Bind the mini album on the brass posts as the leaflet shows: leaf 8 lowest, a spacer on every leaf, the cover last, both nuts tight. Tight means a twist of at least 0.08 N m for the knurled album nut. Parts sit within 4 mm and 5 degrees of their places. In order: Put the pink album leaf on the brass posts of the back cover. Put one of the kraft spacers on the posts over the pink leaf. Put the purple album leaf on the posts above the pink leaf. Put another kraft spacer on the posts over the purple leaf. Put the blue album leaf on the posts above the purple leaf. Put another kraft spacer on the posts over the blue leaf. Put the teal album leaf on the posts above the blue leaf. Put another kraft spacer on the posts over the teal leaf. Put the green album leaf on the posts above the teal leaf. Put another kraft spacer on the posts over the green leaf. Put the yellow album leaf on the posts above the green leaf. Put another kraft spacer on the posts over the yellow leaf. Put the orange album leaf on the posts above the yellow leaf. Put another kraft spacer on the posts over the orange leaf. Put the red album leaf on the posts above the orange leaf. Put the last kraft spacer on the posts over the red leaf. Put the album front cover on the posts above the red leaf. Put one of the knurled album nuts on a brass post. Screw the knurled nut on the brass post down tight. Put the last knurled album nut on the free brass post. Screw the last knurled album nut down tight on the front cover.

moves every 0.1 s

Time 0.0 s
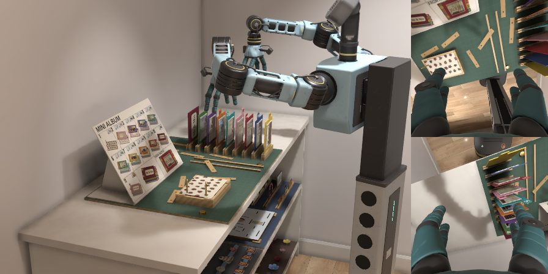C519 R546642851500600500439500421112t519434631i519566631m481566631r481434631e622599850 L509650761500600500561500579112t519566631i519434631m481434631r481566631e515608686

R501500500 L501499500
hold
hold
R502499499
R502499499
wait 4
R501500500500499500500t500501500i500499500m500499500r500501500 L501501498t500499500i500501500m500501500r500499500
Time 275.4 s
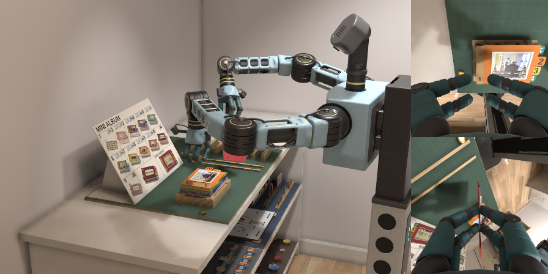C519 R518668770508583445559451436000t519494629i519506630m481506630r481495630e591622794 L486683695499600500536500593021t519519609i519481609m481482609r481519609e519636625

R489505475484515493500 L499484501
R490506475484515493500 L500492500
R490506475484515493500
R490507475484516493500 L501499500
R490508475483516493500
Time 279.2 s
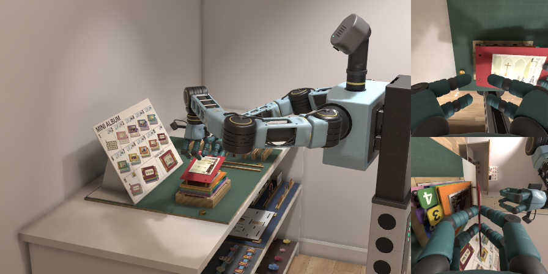C519 R498690730464519409493402482000t519494630i519506630m481506630r481495630e591656794 L486680696500600500536500593021t519519609i519481609m481482609r481519609e518635627

R503502500
R503501501501500500500
hold
R502500501501500500500
hold
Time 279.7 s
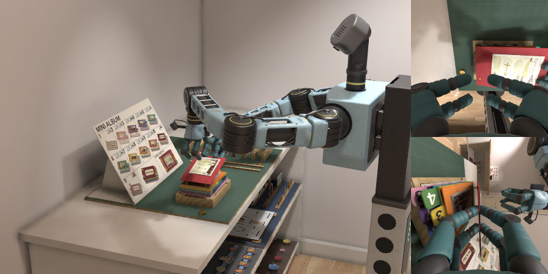C519 R499691730464520409493402481000t519494630i519506630m481506630r481495630e591656794 L486680696500600500536500593021t519519609i519481609m481482609r481519609e518635627

R502500500501500500500
R501500499
R500500499501500499500
R499500499
R501500499501500500500
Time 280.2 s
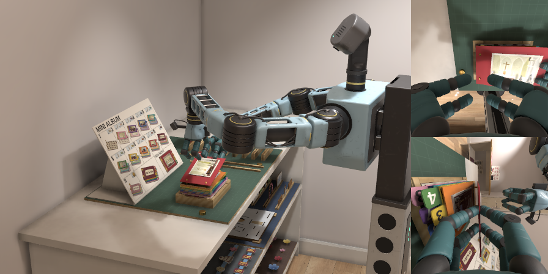C519 R498691729464522409492402480000t519494630i519506630m481506630r481495630e590656793 L486680696500600500536500593021t519519609i519481609m481482609r481519609e518635627

R504500499501500500500
R503500500
R501500502501500500500
R501500502
R503500501501500500500
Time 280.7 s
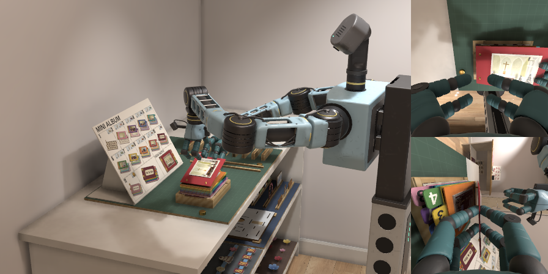C519 R499691729464523409492403479000t519494630i519506630m481506630r481495630e590655794 L486680696500600500536500593021t519519609i519481609m481482609r481519609e518635627

R503500501
R501500501
R500501500501500500500
R501502499
hold
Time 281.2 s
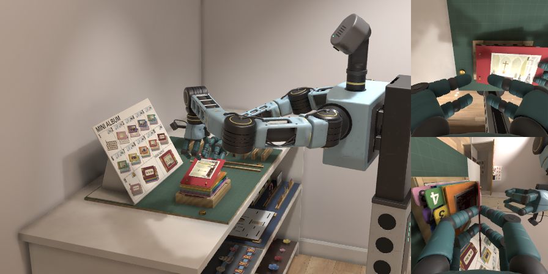C519 R498692729464524410492403478000t519494630i519506630m481506630r481495630e590655793 L486680696500600500536500593021t519519609i519481609m481482609r481519609e518635627

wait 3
Rt500520489m500463469
hold
hold
R501500500504500498500t500511495i500481489m500479487r500521487
R501502500509500497500t500501500i500501500m500500501r500501500
R502502501512500496500t500498500i500502500m500502500r500498500
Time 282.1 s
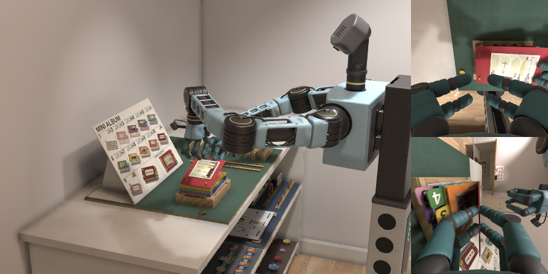C519 R498693729465528411490404474000t519494630i519507630m481507631r481494631e590653794 L486680696500600500536500593021t519519609i519481609m481482609r481519609e518635627

R503503502512500496500t500496500i500503500m500504500r500497500
R504504506508500497500
R506506512505500498500
R508506517502500499500t500500499i500501500
R509503520t500501500
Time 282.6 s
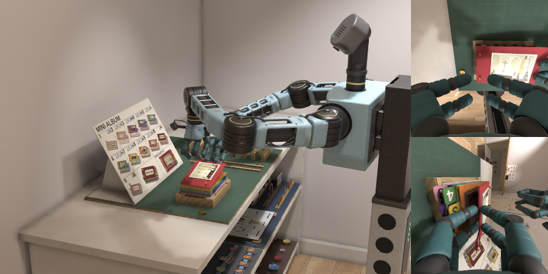C519 R500695733466539415486408463003t519490630i519510630m481510631r481490631e590649795 L486680695500600500536500593021t519519609i519481609m481482609r481519609e518635627

R510498522502500499500
R510491523504500498500t500499501i500501500m500501500r500498500
R508485519508500497500t500498500i500502500m500502500r500497500
R506481512510500496500t500497500
R504478506512500496500t500498500
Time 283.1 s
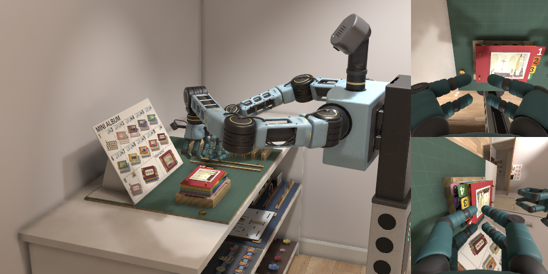C519 R503692741467547418483411457006t519489630i519511630m481512631r481488631e593643800 L486680696500600500536500593021t519519609i519481609m481482609r481519609e518635627

R503479504512500496500t500499501i500501501
R502484503509500497500i500501501
hold
hold
hold
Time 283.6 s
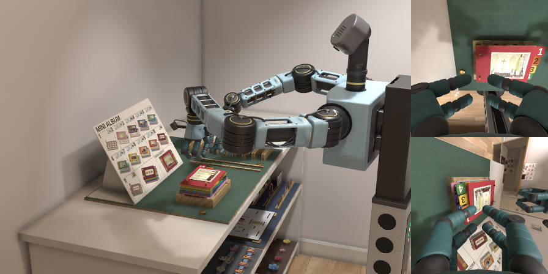C519 R504687742469557424480418447009t519488631i519513631m481512631r481488631e593634800 L486680696500600500536500593021t519519609i519481609m481482609r481519609e518635627

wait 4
R502500499
R502500499500499500500
hold
R501499499
hold
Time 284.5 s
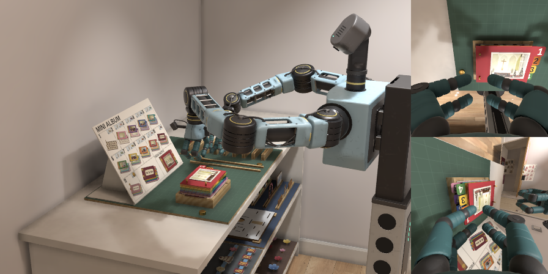C519 R504687742470557423480418447009t519488631i519513631m481512631r481488631e593634799 L486680696500600500536500593021t519519609i519481609m481482609r481519609e518635627

hold
hold
R504487506503498501500t500496500i500503500m500504500r500496500 L501502503500493500500
R506476511506495502500e502479499 L500504506500486500500
R509470517511490503500i500503500e501474497 L499506509500480500500
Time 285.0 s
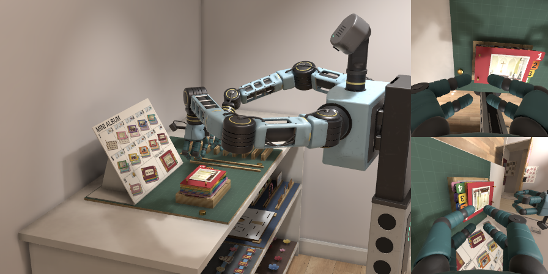C519 R504682744472560425483420443014t519484631i519515631m481515631r481485631e593631799 L486681697500600500527500596021t519519609i519481609m481482609r481519609e518635627

R511472520514487504500 L499507510500478500500
R511476521516485504500 L499508510500477500500
R511479521517484504500 L499508510500477500500
R511482521518483504500 L499508510500476500500
R511484520518483504500 L499508510500476501500
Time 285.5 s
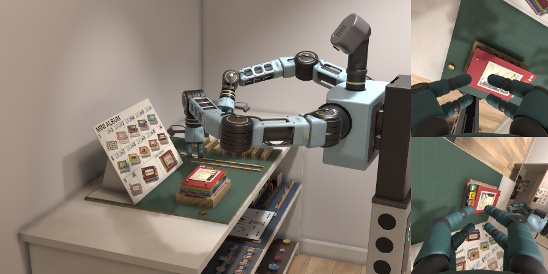C519 R509673753483575436503435424016t519484631i519516631m481516631r481484631e594621798 L485685701500600500492500600021t519519609i519481609m481482609r481519609e517636631

R511486519518483505500 L499508510500477501500
R511488517518484505500 L499508510500477501500
R511489517518484505500 L499507509501477500500e498499510
R510491516518484504500 L499507510501477500500
R510492516518483504500 L499507509500476500500
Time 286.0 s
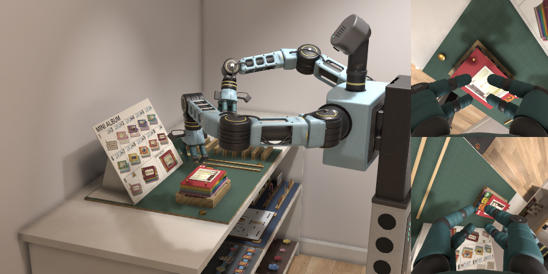C519 R513669761491588454526458413016t519484631i519516631m481516631r481484631e595614795 L484689705500600500459500591021t519519609i519481609m481482609r481519609e516636635

R510492515518483504500 L499508510500476500500
R510493515518484504500 L499508510500477501500
R510493515517484505500 L499508510500477501500
R511494516517484505500e505483495 L499508509500477501500
R512494517517484505500e507483497 L499508509500477500500
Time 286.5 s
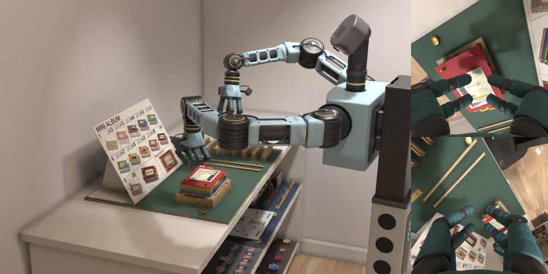C519 R517666768492597476549483415016t519484631i519516631m481516631r481484631e597608793 L483692709500600500430500571021t519519609i519481609m481482609r481519609e515637640

R513494520518484504500 L499507510500477500500
R514494523518484504500 L499507510500476500500
R515495530518484504500 L499508510500476501500
R518496536517484505500 L499508510500476501500
R521499546515486504500 L499508510500477501500
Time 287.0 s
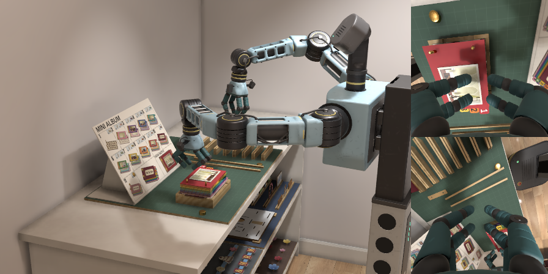C519 R523665780489599500569508428016t519484631i519516631m481516631r481484631e603601794 L482696714500600499410500543021t519519609i519481609m481482609r481519609e515639644

R524501554513488503500e528503525 L499507510501477500500
R525503558510491502500e529509527 L499506509501480500500
R523503556508493502500 L499505507500484500500
R519503546506495501500e522512520 L500503504500490500500
R514502533505497501500e515513516
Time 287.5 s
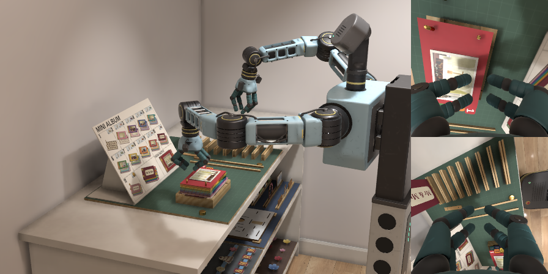C519 R532666803485598511576519438016t519484631i519516631m481516631r481484631e616603805 L481699717500600500402501519021t519519609i519481609m481482609r481519609e514640648

R509502518
hold
R502500502
hold
hold
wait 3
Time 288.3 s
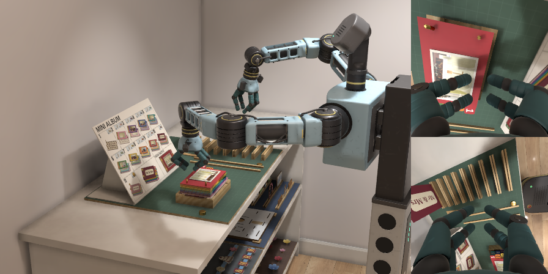C519 R533666807484598513577520439016t519484631i519516631m481516631r481484631e618606807 L481699717500600500402500519021t519519609i519481609m481482609r481519609e514640648

L501500499
R501499499
hold
L501499499
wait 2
B503498497
B510490487
B520480474
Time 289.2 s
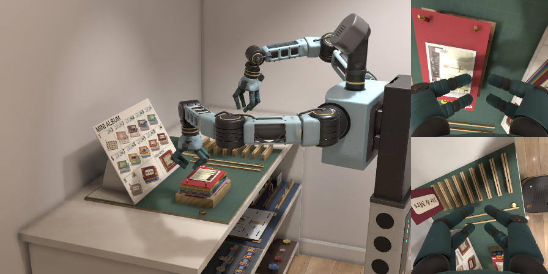C519 R535665811485598514575521437016t519484631i519516631m481516631r481484631e619606810 L480698722500600501402500521021t519519609i519481609m481482609r481519609e513640652

B529470461
B537463452
B541458446
B541458445
L502498497 B538460449
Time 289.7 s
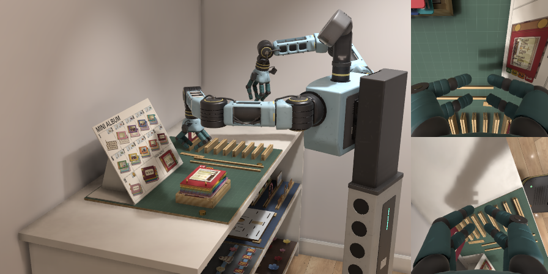C519 R553667856487598515562520424016t519484631i519516631m481516631r481484631e634606836 L483699779501600500408501539021t519519609i519481609m481482609r481519609e502640699

B533466456
B526474466
B516484478
hold
hold
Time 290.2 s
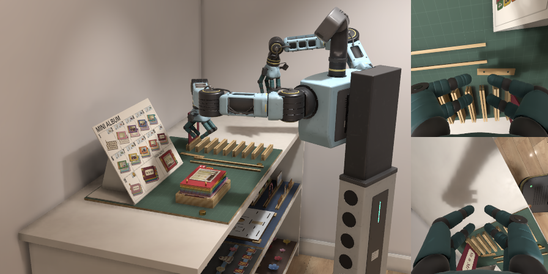C519 R565667876489598516555520419016t519484631i519516631m481516631r481484631e647605850 L488699805500600499412500547021t519519609i519481609m481482609r481519609e500640728

hold
hold
hold
hold
hold
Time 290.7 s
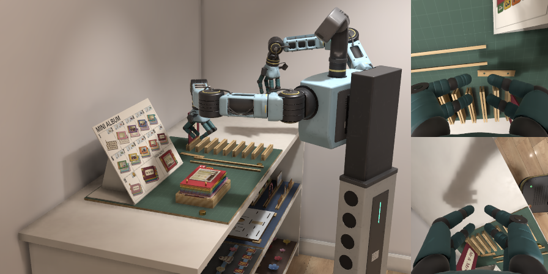C519 R564666875489598517555520419016t519484631i519516631m481516631r481484631e646606850 L488699804500600500412501547021t519519609i519481609m481482609r481519609e500640728

hold
hold
hold
hold
hold
